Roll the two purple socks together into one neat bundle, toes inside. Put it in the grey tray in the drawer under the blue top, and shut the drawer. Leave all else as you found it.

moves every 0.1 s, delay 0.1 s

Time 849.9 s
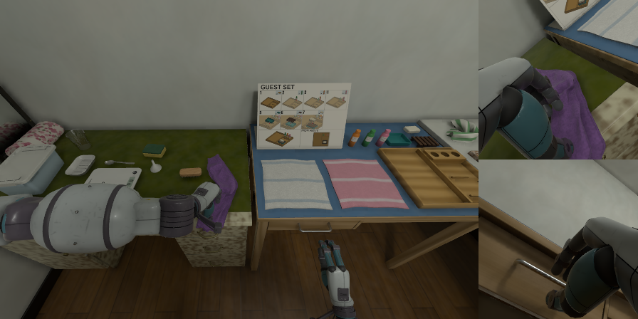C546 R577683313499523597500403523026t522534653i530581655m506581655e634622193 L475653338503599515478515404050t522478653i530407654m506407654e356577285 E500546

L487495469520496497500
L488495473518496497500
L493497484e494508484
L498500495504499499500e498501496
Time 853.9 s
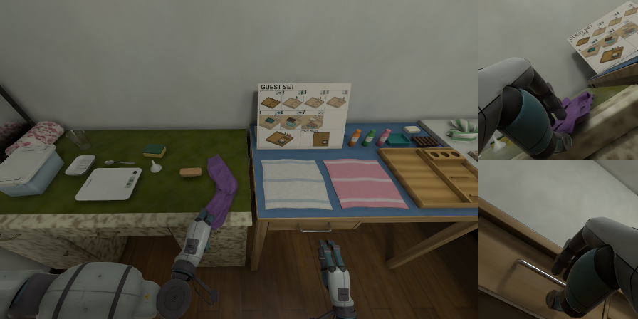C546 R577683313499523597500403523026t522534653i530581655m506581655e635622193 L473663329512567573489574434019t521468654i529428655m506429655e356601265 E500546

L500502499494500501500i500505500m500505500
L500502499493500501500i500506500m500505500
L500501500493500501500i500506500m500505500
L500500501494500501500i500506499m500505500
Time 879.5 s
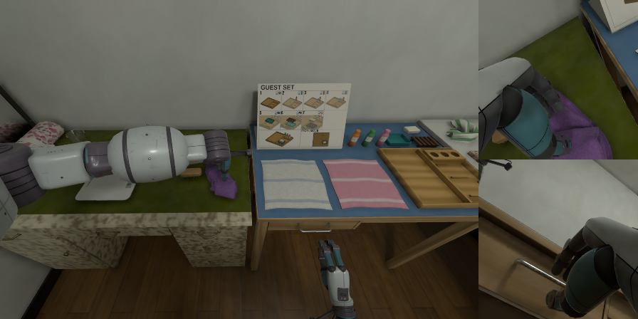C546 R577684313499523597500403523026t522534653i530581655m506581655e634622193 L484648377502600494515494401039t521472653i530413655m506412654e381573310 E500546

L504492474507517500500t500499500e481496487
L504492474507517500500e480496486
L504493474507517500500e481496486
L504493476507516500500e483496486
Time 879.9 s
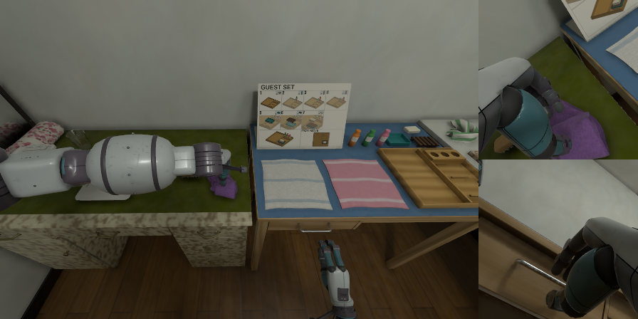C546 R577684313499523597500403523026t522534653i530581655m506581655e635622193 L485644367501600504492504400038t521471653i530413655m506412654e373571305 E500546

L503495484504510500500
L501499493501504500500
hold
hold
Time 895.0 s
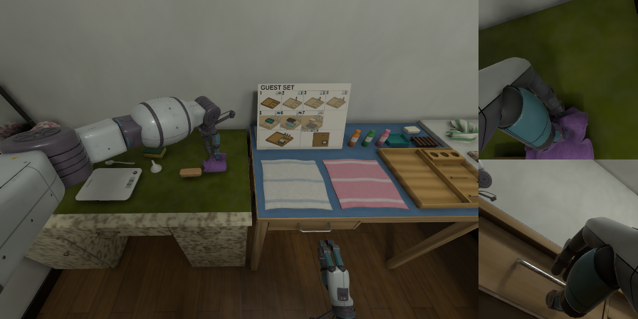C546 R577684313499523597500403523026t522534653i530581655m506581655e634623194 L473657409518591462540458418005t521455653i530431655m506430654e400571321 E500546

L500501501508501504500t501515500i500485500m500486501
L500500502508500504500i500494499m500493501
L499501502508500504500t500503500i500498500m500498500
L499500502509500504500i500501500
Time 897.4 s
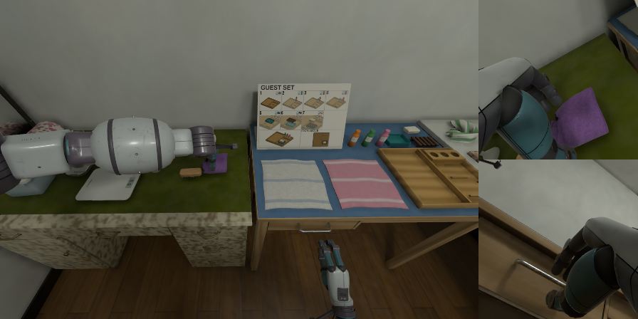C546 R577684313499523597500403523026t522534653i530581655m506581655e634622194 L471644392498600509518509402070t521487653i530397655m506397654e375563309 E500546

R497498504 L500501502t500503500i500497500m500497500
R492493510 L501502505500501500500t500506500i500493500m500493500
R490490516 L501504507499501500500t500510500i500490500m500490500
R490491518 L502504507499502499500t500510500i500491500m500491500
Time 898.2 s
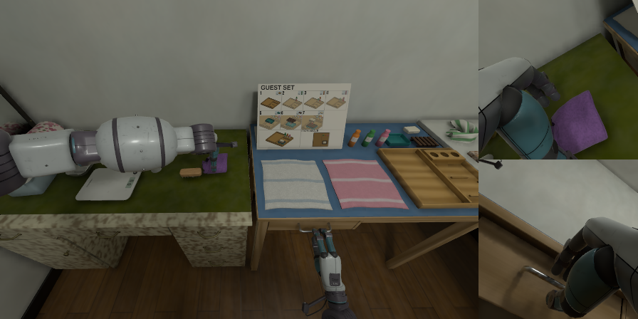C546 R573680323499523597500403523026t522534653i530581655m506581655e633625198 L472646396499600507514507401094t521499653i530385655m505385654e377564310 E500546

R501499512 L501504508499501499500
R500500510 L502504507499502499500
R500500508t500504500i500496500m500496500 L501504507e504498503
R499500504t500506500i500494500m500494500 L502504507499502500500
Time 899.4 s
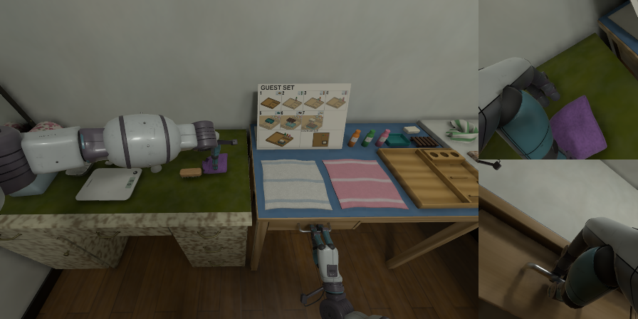C546 R573680329499523597500403523000t522546654i530567656m506566655e631627201 L473649400499600505511505401094t521499653i530385655m505385654e380564312 E500546

Rt500507497i499493497m500498498
Rt501513495i499488495m500496497
Rt501518494i499486494m500494497
Ri500488495
Rm501497499
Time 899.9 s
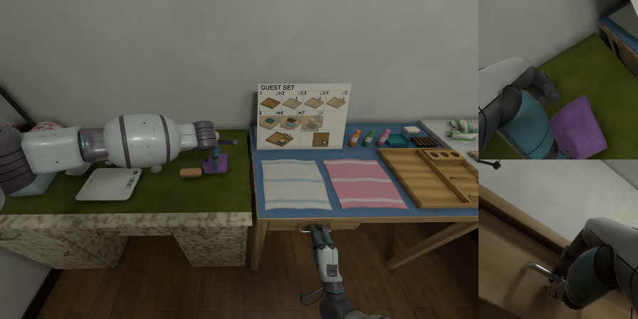C546 R573680329499523597500403523000t522549652i530565655m506564654e631627201 L473649400499600505511505401094t521499653i530385655m505385654e380564312 E500546

hold
hold
R500499492 L500507500t500496500i500503500m500503500
R500499485 L500514499i500502500m500501500
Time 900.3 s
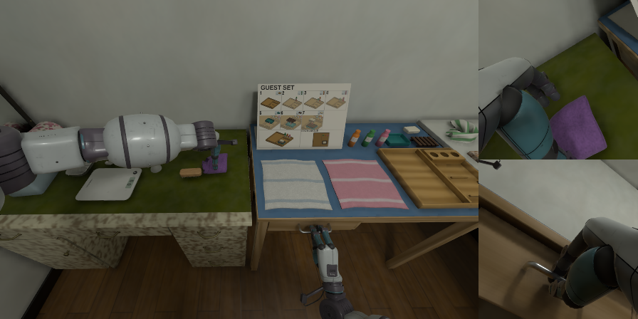C546 R573680329499523597500403523000t522550652i531564654m506563653e631627201 L473649400499600505511505401094t521499653i530385655m505385654e380564312 E500546

R500500474 L500518498t501490501i500505500m500503500
R500499467 L500516499t500499500i500502500
R500499458 L500517499t500495500i500503500m500502500
R500499453 L500518498t500503500i500499500e503506500
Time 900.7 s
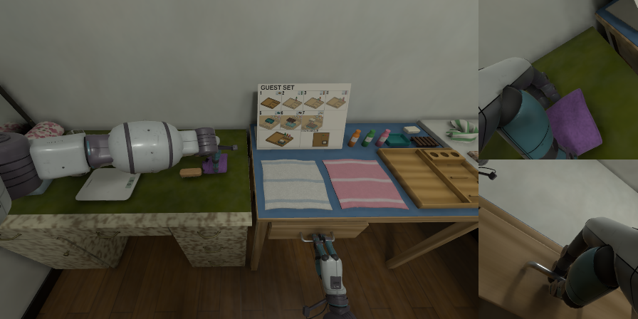C546 R573680318499523597500403523000t522550652i531564654m506563653e633624196 L473656400499600504511504401084t522493654i530390655m506388654e381567312 E500546

R500499450 L500517498499500500500t500502500
R500500450 L500515498t500499500i500501500m500502500
R500500451 L500511499t500494500i500506500m500505500
R500500452 L500505499t500491500i500509500m500508500
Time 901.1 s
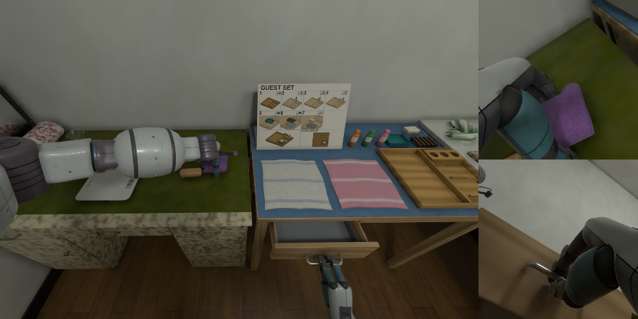C546 R573681299499523597500403523000t522550652i531564654m506563653e636619187 L473663399499600503511504401084t522493653i530389655m506389654e382570312 E500546

R500500452 Lt500489500i500511500m500510500
R500500452 Lt500490500i500512500m500511500
R500500456t503515495i498488495 Lt500491500i500512500m500512500
R500500462 Lt500491500i500512500m500512500
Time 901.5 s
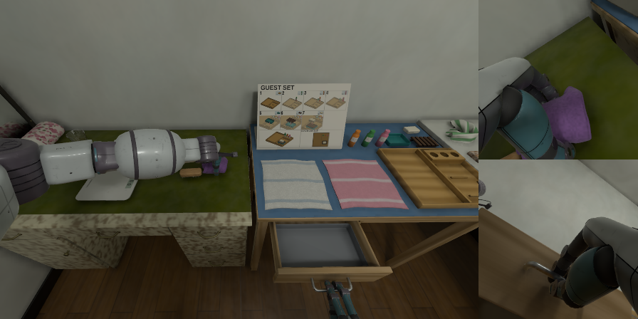C546 R573681280499523597500403523000t522550652i531564654m506563653e638613180 L473663399499600504511504401060t522482654i530402655m506401654e383571312 E500546

R500499472 Lt500491500i500512500m500512500
R500499480 Lt500491500i500505500m500506500
R500500489m500497499 Lt500492500i500506500m500505500
Lt500496500m500503500
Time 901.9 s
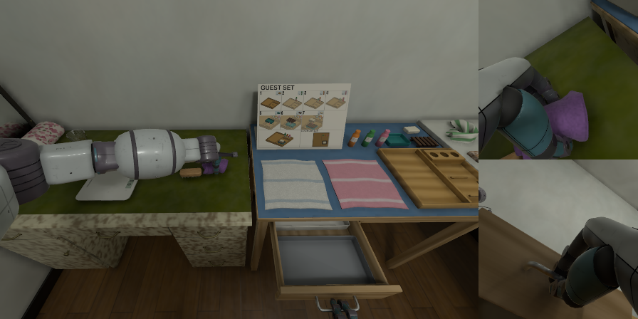C546 R573681269499523597500403523000t521550652i529564654m506562653e639610175 L473663399499600504511504401039t522472654i530412655m506413654e383571312 E500546

Lt500499500i500502500m500501500
Lt500492498i500506499m500503499
Lt501485497i500510498m500505499
Lt501483496i500511497m500506498
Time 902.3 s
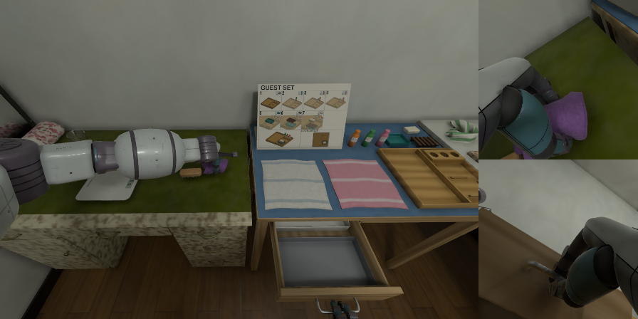C546 R573681269499523597500403523000t521551652i529564654m506562653e639610175 L473663399499600504511504401032t522468653i530416655m506416654e383571312 E500546

Lt501489497i500508498
Rm500498498 Lt500495499i500505499m500503500
Lt500499500i500502500m500501501
Lt500501500i500501500
Rm500498499
Lt500500501i500501500
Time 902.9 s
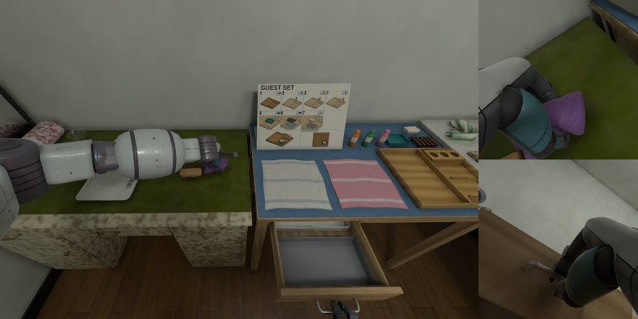C546 R573681269499523597500403523000t521551652i529564654m506562652e639610175 L473663399499600504511504401022t522462652i530420654m506419654e383571312 E500546

Lt500500501
L500498500i500501500
L500488500
L500476500
Rt502515495 L501469500e493483501
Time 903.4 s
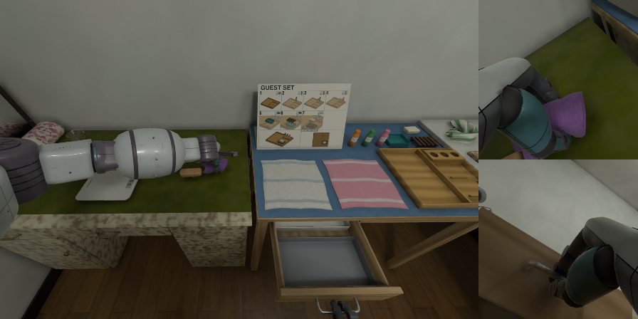C546 R573681269499523597500403523000t521551652i529564654m506562653e639610175 L473662399499600503511504401026t521465653i530419654m506420654e382570312 E500546

L501468498t500499499e494482501
L504468496500501500500e494483501
L508468492500502500500t500499500e495484501
L516470484500503500500i500501500e498486502
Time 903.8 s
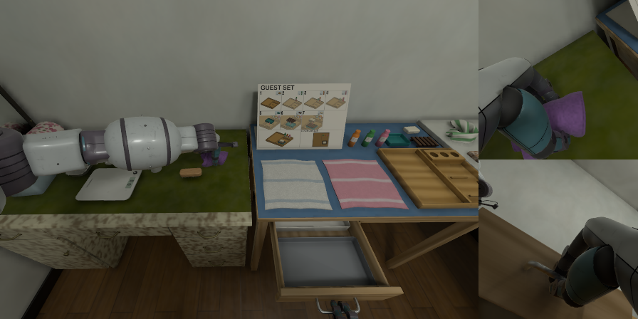C546 R573681269499523597500403523000t521551652i529564654m506562653e639610175 L474649399500600504511504401026t521466653i530419654m506420654e380564312 E500546

L523470478500504500500e501487503
L528473472499504500500e504490505
L530476470499504500500e506492506
L531477470499505500500e508492507
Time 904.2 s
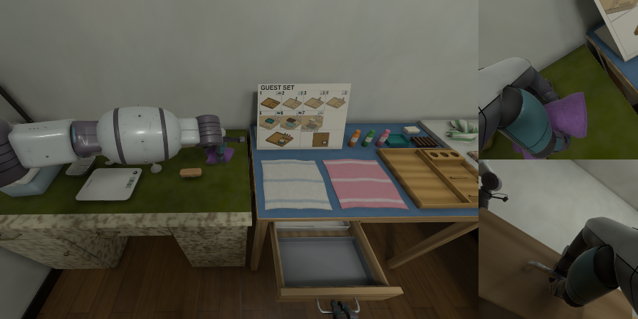C546 R573681269499522597500403522000t521551652i529564654m506562653e639610175 L482637390500600504506504400026t521466654i530419655m506420654e379559313 E500546

L529479473500505500500e509491507
L519487482
hold
L500500499
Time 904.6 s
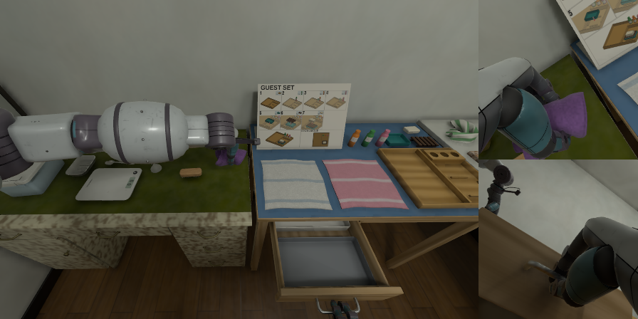C546 R573681269499522597500403523000t521551652i529564654m506562653e638611175 L493629380500600505500505400026t521466654i530419655m506420654e382556316 E500546

hold
hold
hold
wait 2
L516500485500502500500
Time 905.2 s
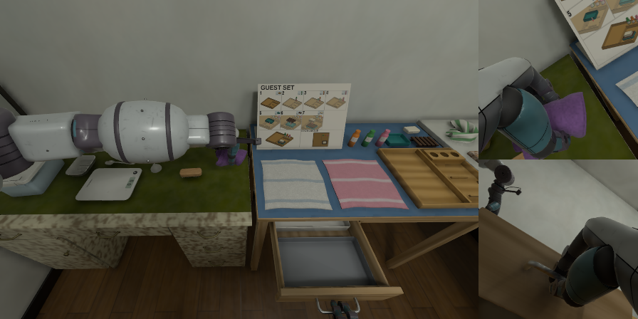C546 R573681269499523597500403523000t521551652i529564654m506562653e639610175 L493629380500600504500504400026t521466654i530419655m506420654e382556316 E500546

L533499469500504500500
L544500460500506500500e524505513
L543499461500506501500e526504514
L541500461500505501500e529503515
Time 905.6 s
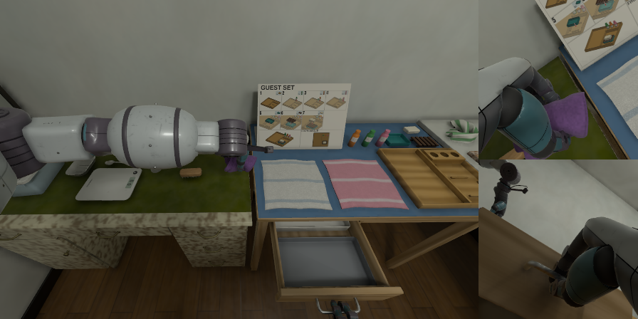C546 R573681269499523597500403523000t521551652i529564654m506562653e639610175 L503629370501600504496504400026t521466654i530419655m506420654e388558318 E500546

L541501461500505500500e531507514
L541500461500505500500e533507513
L542500461499506500500e535509512
L542499461499506500500e538507512
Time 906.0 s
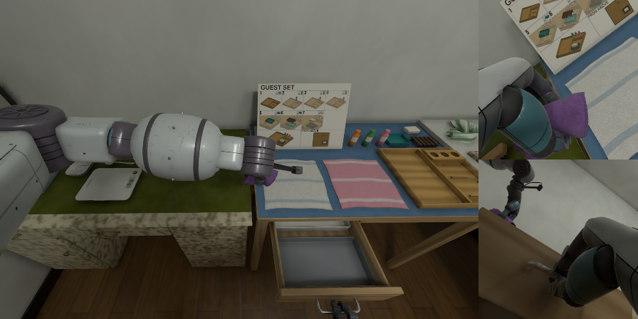C546 R573680269499523597500403523000t521551652i529564654m506562653e639610175 L520629354501600505489505401026t521466654i530419655m506420654e400560324 E500546

L541501461500505500500e540508512
L541502462500504500500e543509511
L541505461500504500500e545512509
L541507462500504500500e547513506
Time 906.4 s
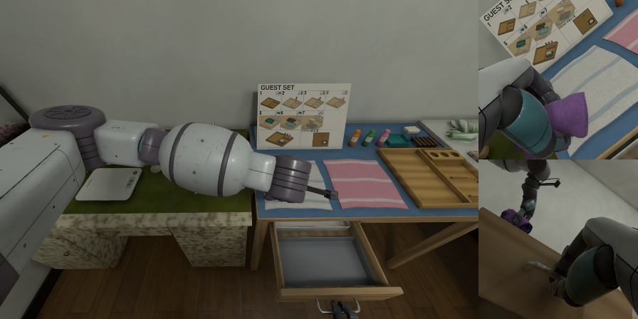C546 R573680269499523597500403523000t521551652i529564654m506562653e639610175 L537629338501600504482505402026t521466654i530419655m506420654e417563329 E500546

L540509461500503500500e549515504
L540510462500502500500e550515502
L540511462500502500500e551517499
L540513463500502500500e551517496
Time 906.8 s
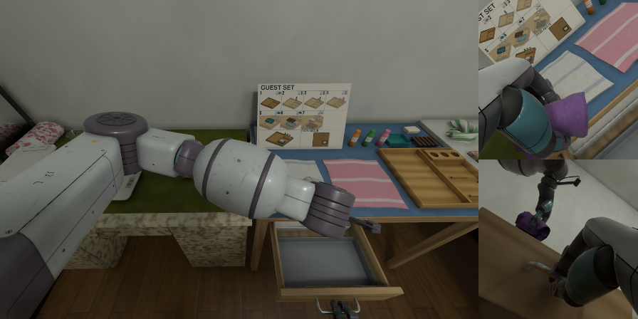C546 R573680269499523597500403523000t521551652i529564654m506562653e639610175 L553632322501600504478505403026t521466654i530419655m506420654e436569330 E500546

L538518465500502500500e548519494
L531526472500502500500e538521492
L522534480e523533487
L512539490e507541483
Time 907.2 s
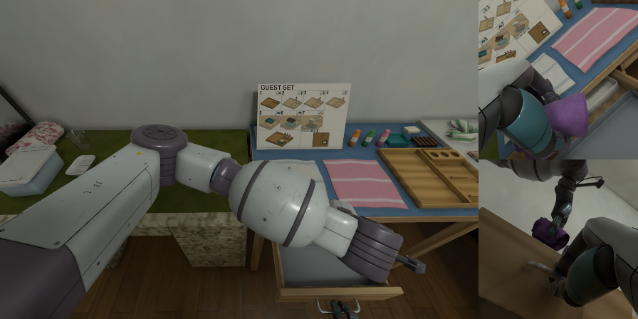C546 R573680269499523597500403523000t521551652i529564654m506562653e638610175 L568639308501600504475504403026t521466654i530419655m506420654e455577328 E500546

L505542497499500500500e499536485
L501542501e496525489
L500542502e496519491
L500542502499500499500e496518491
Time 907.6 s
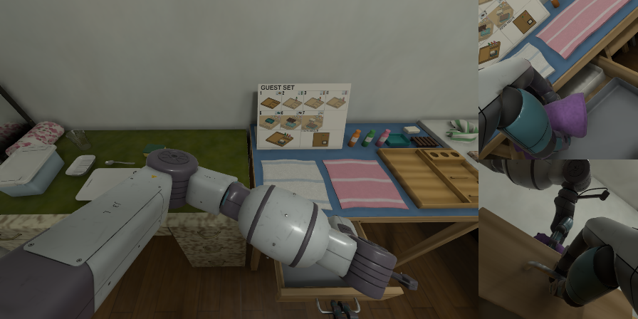C546 R573681269499523597500403523000t521551652i529564654m506562653e639610175 L572656306500600503475503403026t521466654i530419655m506420654e458590322 E500546

L499541501e497518491
L498535498498500500500e498516492
L498526495498501500500e498513493
L498521493497500500500e498510494
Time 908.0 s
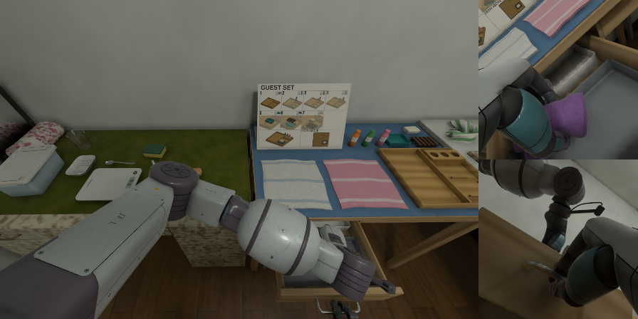C546 R573680269499523597500403523000t521551652i529564654m506562653e639610175 L571672306500600502475502403026t521466654i530419655m506420654e457597319 E500546

L498520491497500500500
L497519491497500501500
L497517492497500501500
L499511495t500505500i500495501m500494501
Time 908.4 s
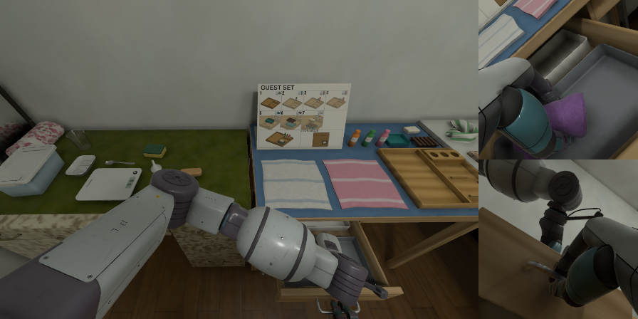C546 R573681269499523597500403523000t521551652i529564654m506562653e639610175 L570681303499600498474498403026t521466654i530419655m506420654e456602316 E500546

L500504498t500516500i500483501m500483501
Lt500523500i500477500m500478500
Lt500520499i500480499m500482499
Lt500511499i500489499m500489499
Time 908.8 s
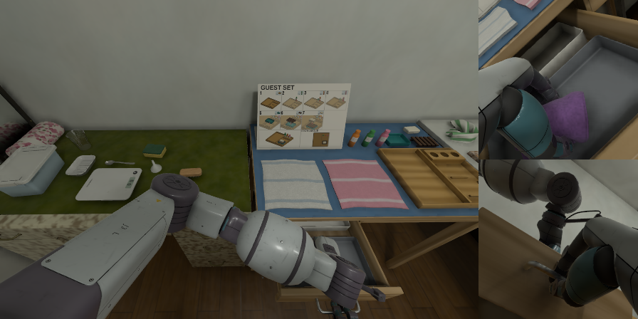C546 R573681269499523597500403523000t521551652i529564654m506562653e639610175 L570683301499600496475496403055t521479654i530404656m506405655e456604315 E500546

hold
hold
hold
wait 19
L500488500t500502500i500498500m500497500e500493505
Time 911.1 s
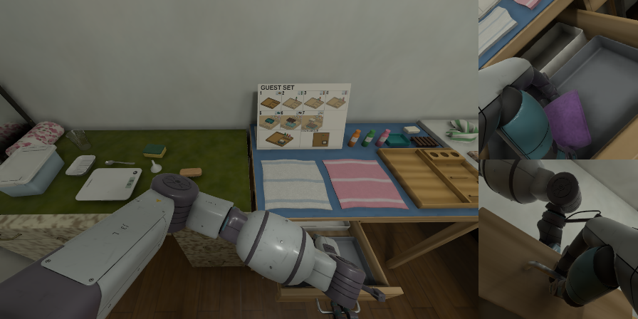C546 R573681269499523597500403523000t521551652i529564654m506562653e639610175 L570683301499600496475496403077t521491653i530393655m505394654e456604315 E500546

L500475501501500499500t500504500i500496500m500496500e500488508
L500468501502500499500e500485509
L499469500502500500500e500487507
L498469500502500500500e500487507
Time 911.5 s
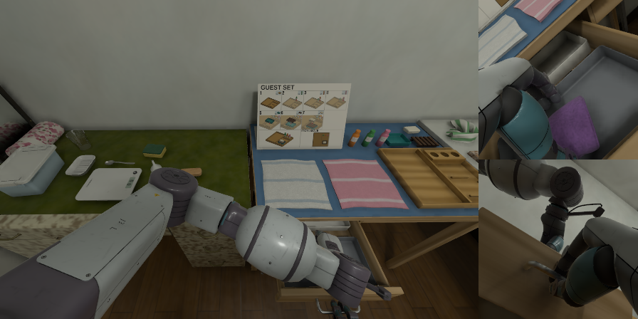C546 R573680269499523597500403523000t521551652i529564654m506562653e639610175 L570675301500600498475498403083t521493653i530390655m505391654e456600317 E500546

L496468500502500500500e498487508
L492464499502500500500e495485509
L488458498503500499500e493482510
L484453498504500499500e490479511
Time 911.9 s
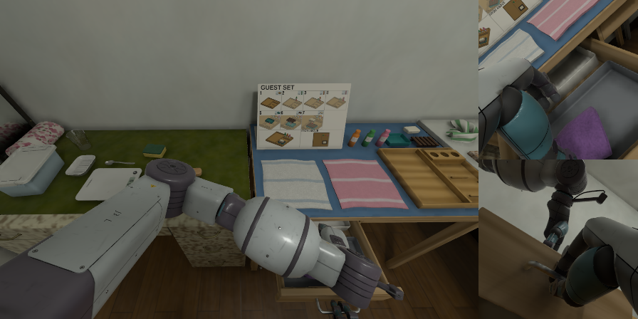C546 R573680269499523597500403523000t521551652i529564654m506562653e639610175 L568662301500600500475500403084t521494653i530390655m505390654e455594320 E500546

L480453497504500500500e488478511
L476454500503500500500e484477510
L473457504503501500500e477476511
L468465513503503500500e466474510
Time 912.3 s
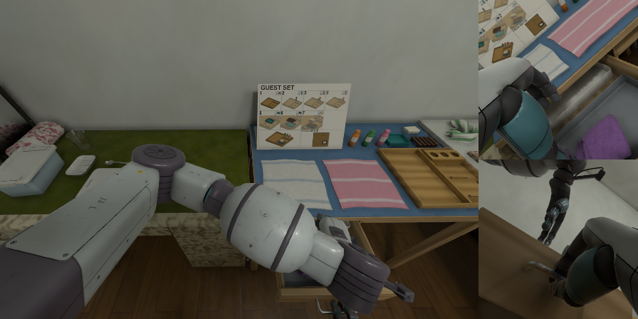C546 R573681269499523597500403523000t521551652i529564654m506562653e639610175 L561643301502600506475506403084t521494653i530390655m505390654e449586325 E500546

L464473521503504500500e454473508
L461482528502505500500e444473504
L460488531501506500500e439475499
L460490533501506499500e436475495
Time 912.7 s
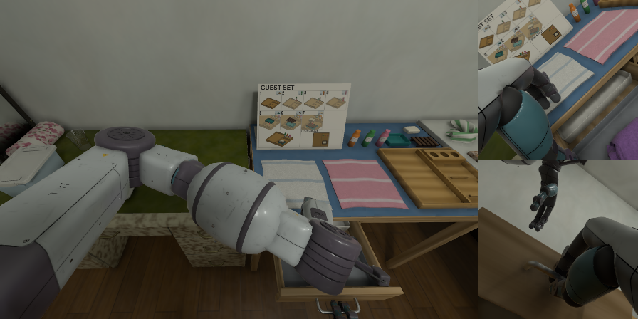C546 R573681269499523597500403523000t521551652i529564654m506562653e639610175 L547632309503599510470511405084t521494653i530390655m505390654e432575328 E500546

L460490533502506499500e436475491
L460490533502506499500e438476486
L463491531501505499500e443478484
R500499500500501500500 L476494520501503499500
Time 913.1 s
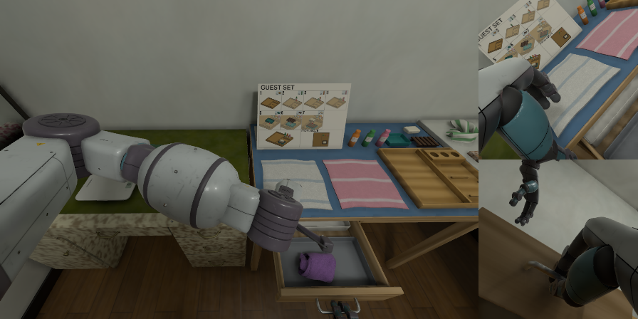C546 R573680269499523597500403523000t521551652i529564654m506562653e639610175 L531628323505599512461513409084t521494653i530390655m505390654e406565325 E500546

L490499507
hold
L501500500
R500499499
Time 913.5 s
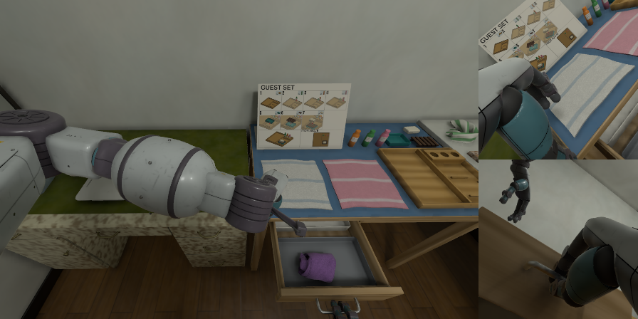C546 R573680269499523597500403523000t521551652i529564654m506562653e638610175 L525626328506599513459514410084t521494653i530390655m505390654e397562322 E500546

R500499502
R500499508
R500499518
R500499527i500488496
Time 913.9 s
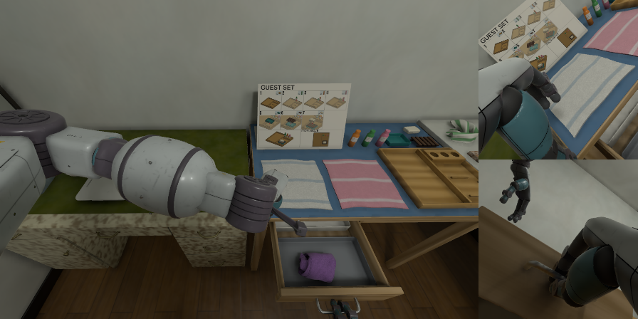C546 R573680270500522597500403522000t521551652i529564654m506561653e639611175 L525626328506599513459514410084t521494653i530390655m505390654e397562322 E500546

R500500536
R500499543m500498499
R499499546
R500499547
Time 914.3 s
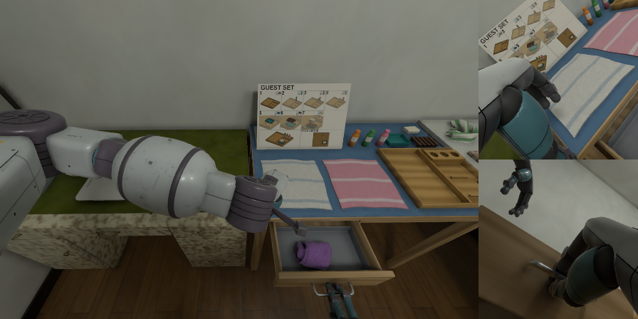C546 R573680283500522598500402522000t521550653i530563654m506561652e638614180 L525626328506599513459514410084t521494653i530390655m505390654e397562322 E500546

R500500547m500498499
R500500547
R499499546
R499499544t502516494i499488495
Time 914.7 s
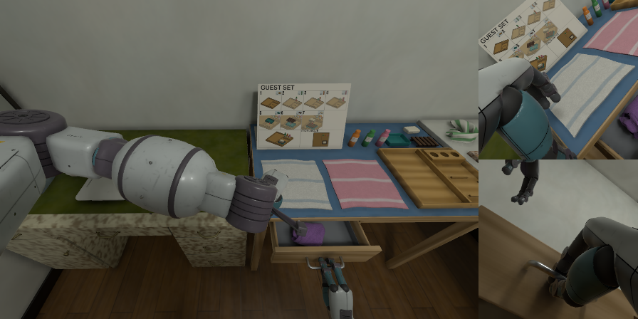C546 R573680302500522598500402522000t521550653i530563654m506561652e636619188 L525626328506599513459514410084t521494653i530390655m505390654e397562322 E500546

R500499541
R500499536
R500499529t503516494
R500500523
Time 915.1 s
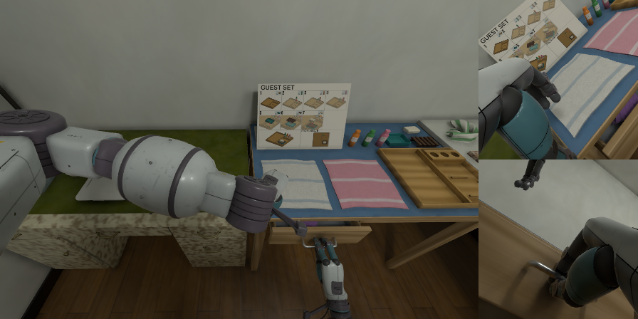C546 R573680319500522598500402522000t520550653i529562654m506561652e633624196 L525626328506599513459514410084t521494653i530390655m505390654e397562322 E500546

R500500517
R500500512
R500500507
hold
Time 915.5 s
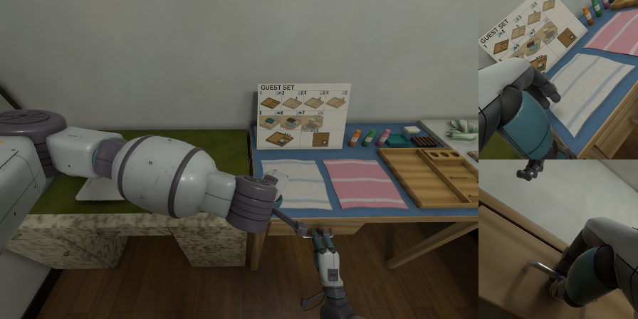C546 R573680326500522597500403522000t520550653i529562654m506561652e632626200 L525626328506599513459514410084t521494653i530390655m505390654e397562322 E500546

hold
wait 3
R500500502
R500500503
R500500504
